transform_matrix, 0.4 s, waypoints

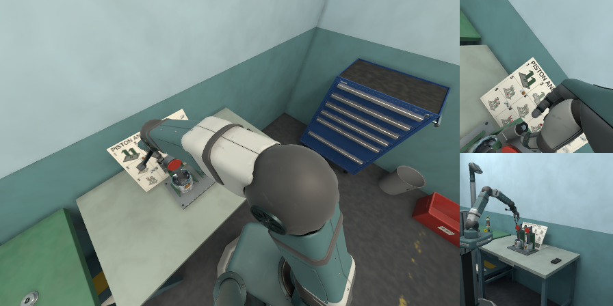R 176 612 331, 5 -1 -100, 13 99 0, 17, tips 15 25 124, 15 69 125, 7 43 74. Base. Head 26 55. Camera 4 205 842, 51 25 -82, 44 -90 0
matrix: -0.989 0.134 0.053 0.176 0.134 0.991 -0.008 0.612 -0.054 -0.001 -0.999 0.331; gripper: 0.017; thumb: 0.015 0.025 0.124; index: 0.015 0.069 0.125; middle: 0.007 0.043 0.074
base: 0.000 0.000 0.000
head: 0.460 0.961

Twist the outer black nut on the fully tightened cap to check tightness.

matrix: -0.986 0.160 0.036 0.176 0.160 0.987 -0.005 0.612 -0.036 0.001 -0.999 0.310; thumb: 0.015 0.024 0.125; index: 0.016 0.069 0.125; middle: 0.007 0.044 0.075
